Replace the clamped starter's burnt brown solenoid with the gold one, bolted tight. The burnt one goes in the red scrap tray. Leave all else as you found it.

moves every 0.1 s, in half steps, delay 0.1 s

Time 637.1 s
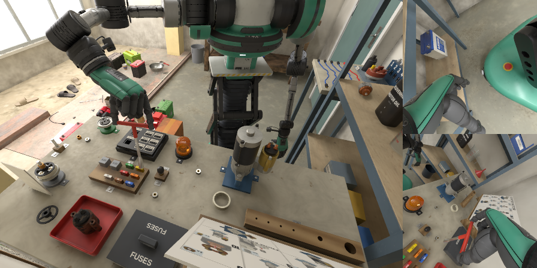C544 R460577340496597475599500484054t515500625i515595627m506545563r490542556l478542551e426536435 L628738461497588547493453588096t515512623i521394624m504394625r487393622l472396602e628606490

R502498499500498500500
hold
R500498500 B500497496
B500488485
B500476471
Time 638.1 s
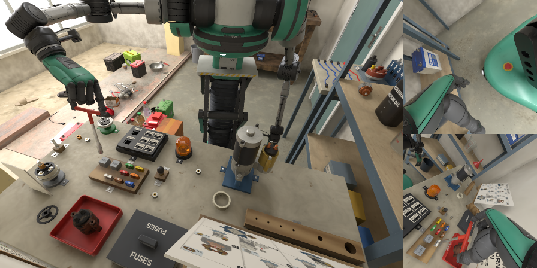C544 R415577358492597476594500467054t515500625i516594627m506545563r490543556l478542550e398536460 L604738446506588547509452587096t515512623i521394624m504394625r487393622l472396602e607606474

B500472465
B500484480
hold
hold
Rt502529499i500471500
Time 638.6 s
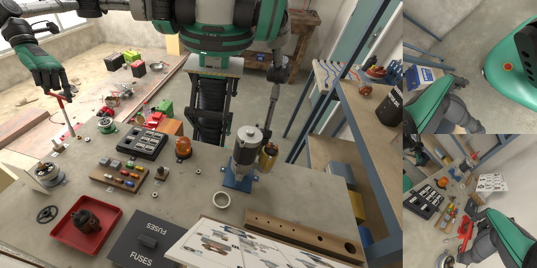C544 R396577370490597477591499459054t515500625i516594627m506545563r490543556l478542550e390536470 L591738441510588546517453586096t515512623i521394624m504394625r487393622l472396602e600606469

hold
hold
hold
hold
hold
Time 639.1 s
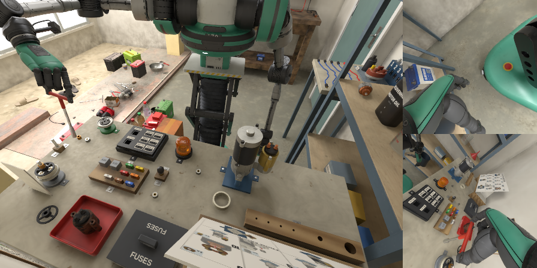C544 R397577370490597477591500459054t516500625i515594627m506545563r490543556l478542550e390536470 L592738441510588546517453586096t515512623i521394624m504394625r487393622l472396602e600606469

hold
R485530484
R466564465
R459580456500498500500
R463572458
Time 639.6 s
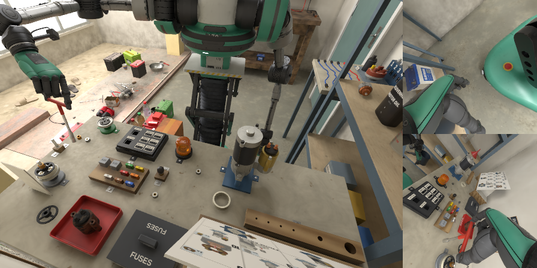C544 R393585365490597477591500459054t516500625i515594627m506545563r490543556l478542550e391537462 L592738441510588546517453586096t515512623i521394624m504394625r487393622l472396602e600606469

R478544474
hold
hold
R501496504498500501500t499529499
R498502501497500502500t499526499i502475501
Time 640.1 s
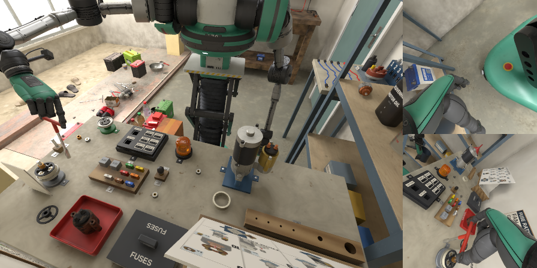C544 R389593361490597476592500460054t516500625i515594627m506545563r490543556l478542550e392539458 L592738441510588546517453586096t515512623i521394624m504394625r487393622l472396602e600606469

R498516501488500507500t499522500i502480502
R501532504478500511500t500519500i502483501
R500540507474500512500t500516501i500485502
R500542507476500511500t501514501i500487502
R501548504485500506500t501513501i500488502
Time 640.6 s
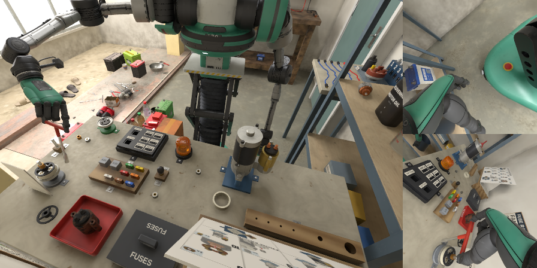C544 R388600361483591462591501460055t514499625i516595627m506545563r490543556l478542550e391542467 L592738441510588546517453586096t515512623i521394624m504394625r487393622l472396602e600606469

R502554503494500502500t501512501
R505544514502500499500i499488502
R512530529508500497500t500512501i499489501
R516520538511500494500t500512501
R519518538512500493500t500512501
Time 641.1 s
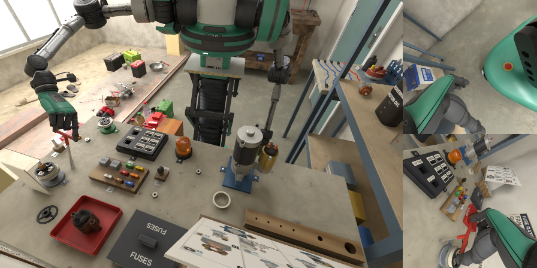C544 R390611365482590461591500460057t515498624i515594627m506545563r490543556l478542550e390543470 L592738441510588546517453586096t515512623i521394624m504394625r487393622l472396602e600606469

R517522540514500495500i501491501
R516526538512500496500
R516532538508500497500
R517538540505500496500i500493501
R517540540503500498500
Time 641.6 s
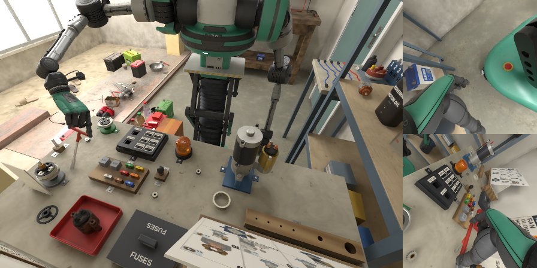C544 R395619376486594469591500459057t515496624i516593627m506545563r490543556l478542550e390544476 L592738441510588546517453586096t515512623i521394624m504394625r487393622l472396602e600606469

R516542538504500499500
R514548532
R512552529503498498500
R511552524503498498500t500510501i499499500
R510550523t500505500i499503499
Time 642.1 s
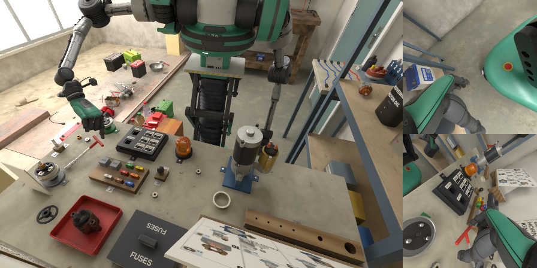C544 R399631386488595472592500460040t515509625i516583629m506545563r490543556l478542550e390545478 L592738441510588546517453586096t515512623i521394624m504394625r487393622l472396602e600606469

R509546518t500495499i499517497m500499512r500497510l501497509
R504526509t500497499i500514497
Rt500499499i500511497
hold
R500500500t500504499i500498499
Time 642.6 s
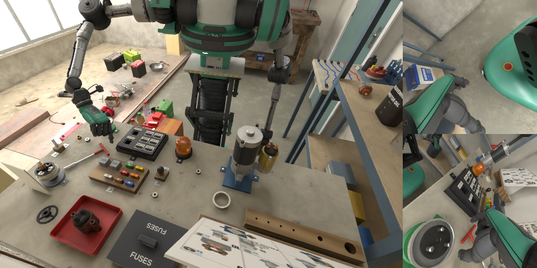C544 R400639388488595473592500460046t515509625i515596626m506543574r490540566l479539559e390547477 L592738441510588546517453586096t515512623i521394624m504394625r487393622l472396602e600606469

Rt500489500i500499500
Rt500482500i500505500
Rt500482499i500508499
Rt500490499
hold
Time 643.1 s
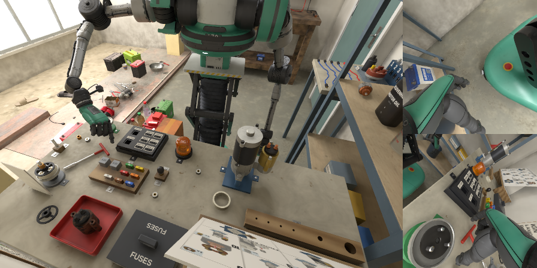C544 R400639388488595473592500460065t515493624i515601625m506544575r490540566l479539559e390547477 L592738441510588546517453586096t515512623i521394624m504394625r487393622l472396602e600606469

hold
hold
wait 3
R500496500
R500486500
R500470500
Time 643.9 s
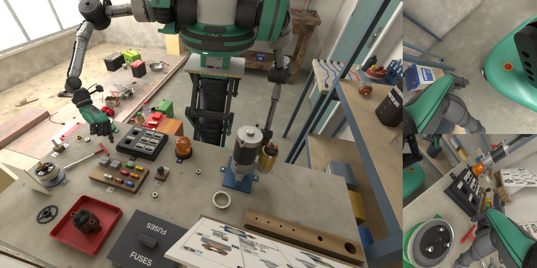C544 R400638388488595473592500460066t515490624i515599626m506544575r490540566l479539559e390546478 L592738441510588546517453586096t515512623i521394624m504394625r487393622l472396602e600606469

R500442500
R500432500
R501456502
hold
hold
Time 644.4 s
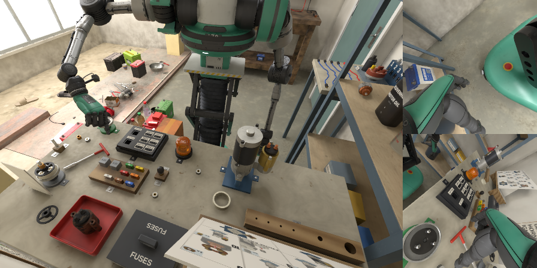C544 R400627389488595473592500460066t515490624i515599626m506544575r490540566l479539559e390543483 L592738441510588546517453586096t515512623i521394624m504394625r487393622l472396602e600606469

R499500498
hold
R498502494502502503500
R489512478511504512500
R478520461520506520500
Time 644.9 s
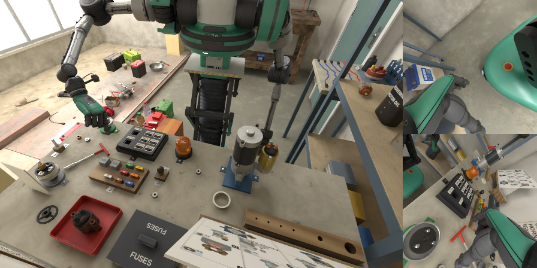C544 R399628387484596476591505459066t515490624i515599626m506544575r490540566l479539559e390544480 L592738441510588546517453586096t515512623i521394624m504394625r487393622l472396602e600606469

R472524453524508525500
R475524457523508523500
R484530472515506516500
R490534487507504510500
R496534498
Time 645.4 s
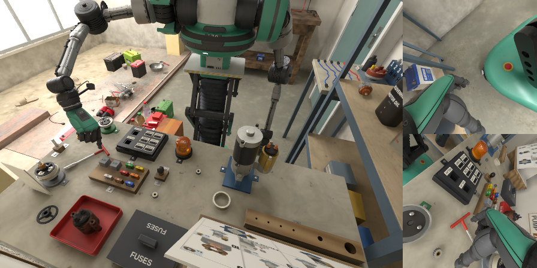C544 R393636379467594493586527456066t515490624i515599626m506544575r490540566l479539559e391548465 L592738441510588546517453586096t515512623i521394624m504394625r487393622l472396602e600606469

R500528500
R500520500
R501514502
R498508507
R494504515
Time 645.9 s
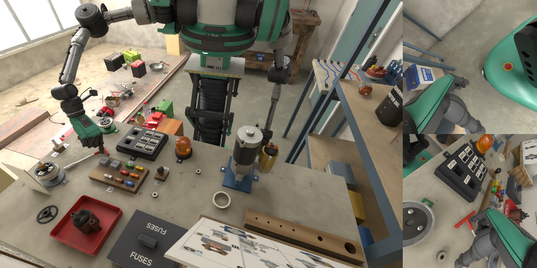C544 R393641379467594494586527456066t515490624i515599626m506544575r490540566l479539559e392550463 L592738441510588546517453586096t515512623i521394624m504394625r487393622l472396602e600606469

R492500519
R491500522
R491500522i500505499
R491500522
R490500520501500502500i500505498
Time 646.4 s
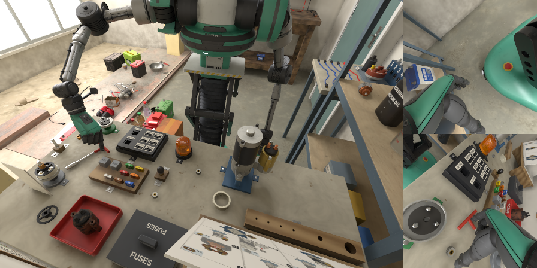C544 R390641385467594493586527456068t515490624i515603625m506544575r490540566l479539559e391549468 L592738441510588546517453586096t515512623i521394624m504394625r487393622l472396602e600606469

R493500520i500502499
R491500522
R492496519
R496484511
R498472504i501499501
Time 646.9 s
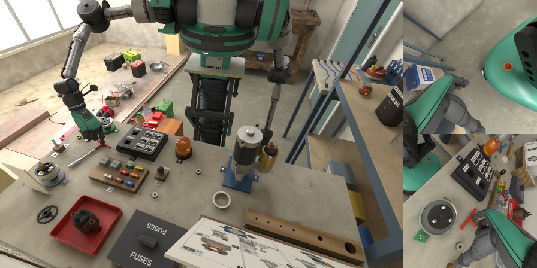C544 R388640389466594494586528456069t515490624i515605624m506544575r490540566l479539559e390547473 L592738441510588546517453586096t515512623i521394624m504394625r487393622l472396602e600606469

R500464497i500498501
R500452497
R500428500
R498418504
R498448504
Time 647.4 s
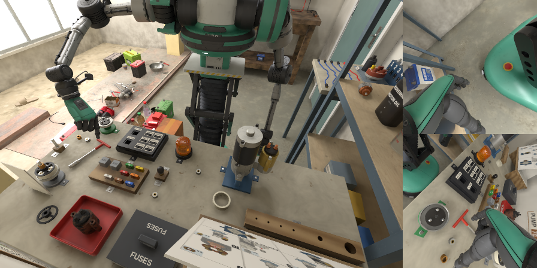C544 R388624389466594493586528456068t515490624i515603625m506544575r490540566l479539559e390544478 L592738441510588546517453586096t515512623i521394624m504394625r487393622l472396602e600606469

hold
hold
hold
hold
R502458506t500498499i500502499
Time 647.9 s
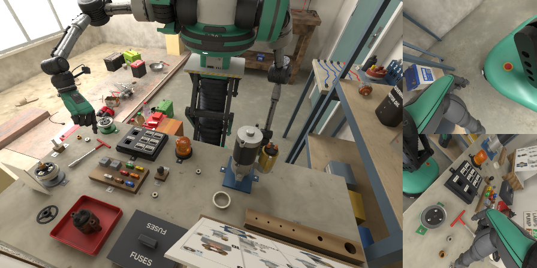C544 R388623389466594494586528456068t515490624i515603625m506544575r490540566l479539559e390543478 L592738441510588546517453586096t515512623i521394624m504394625r487393622l472396602e600606469

R504418512
R507412530t500498499
R510428550
R513442570t500499500i500501500e512490576
R516450584e521496587 Le500500500
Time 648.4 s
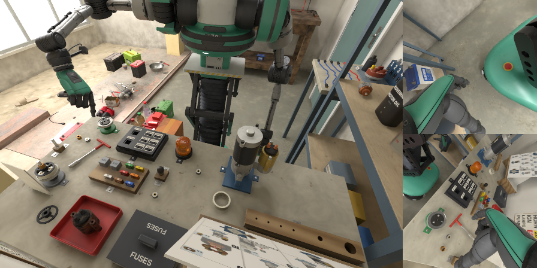C544 R390603400466594493585528456072t515488623i515606624m506544575r490540566l479539559e392539492 L592738441510588546517453586096t515512623i521394624m504394625r487393622l472396602e600606470

R517456592
R518456587
R512478556
R504492519
hold
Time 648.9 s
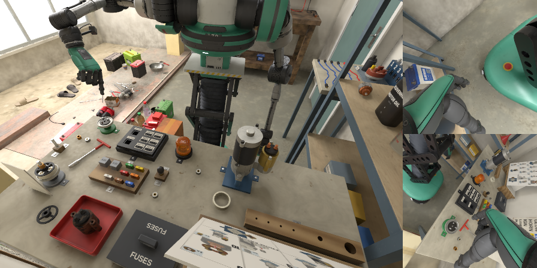C544 R394595417466594493586528456072t515488623i515606624m506544575r490540566l479539559e397539509 L592738442510588546517453586096t515512623i521394624m504394625r487393622l472396602e600606469

hold
hold
hold
hold
hold
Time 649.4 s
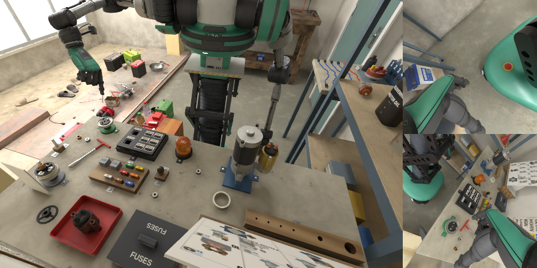C544 R393595417466594494586528456072t515488623i515606624m506544575r490540566l479539559e397539509 L592738441510588546517453586096t515512623i521394624m504394625r487393622l472396602e600606469

hold
hold
hold
hold
hold
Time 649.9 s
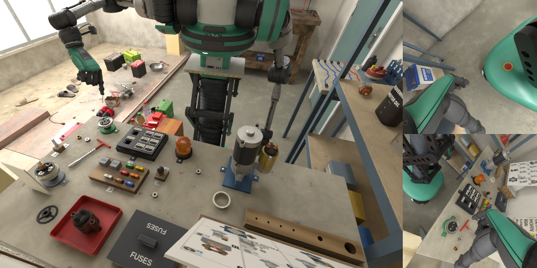C544 R393595417466594494586528457072t515488623i515606624m506544575r490540566l479539559e397539509 L592738441510588546517453586096t515512623i521394624m504394625r487393622l472396602e600606469

hold
hold
hold
hold
hold
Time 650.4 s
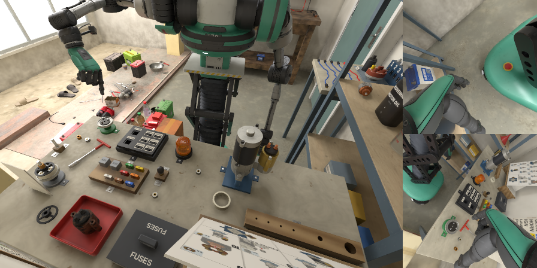C544 R393595416466594494586528457072t515488623i515606624m506544575r490540566l479539559e397539509 L592738441510588546517453586096t515512623i521394624m504394625r487393622l472396602e600606469

done
